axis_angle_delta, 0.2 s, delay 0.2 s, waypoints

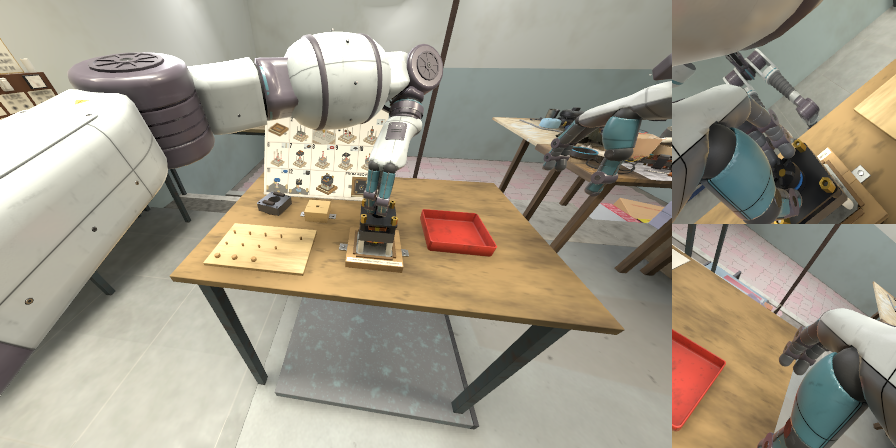R 727 -449 219, -1 0 -100, 100 -5 -1, 90, tips 22 3 153, 34 113 155, 9 113 154. L 696 -58 154, -1 0 -100, 97 -24 -1, 37, tips 21 -29 153, 34 -86 155, 9 -86 154. Base. Head 4 38. Camera 265 7 419, 79 6 -61, 7 -100 0

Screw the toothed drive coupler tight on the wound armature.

right position: -0.1 0.0 0.0; rotation: -0.11 -0.84 -0.53 0.9; gripper: 9.0; thumb: 0.0 0.0 0.0; index: 0.0 0.0 0.0; middle: 0.0 0.0 0.0
left position: 0.0 -0.1 0.0; rotation: 0.01 -0.06 1.00 8.5; gripper: 3.7; thumb: 0.0 0.0 0.1; index: 0.0 -0.1 0.0; middle: 0.0 -0.2 0.0
base: 0.0 0.0 0.0
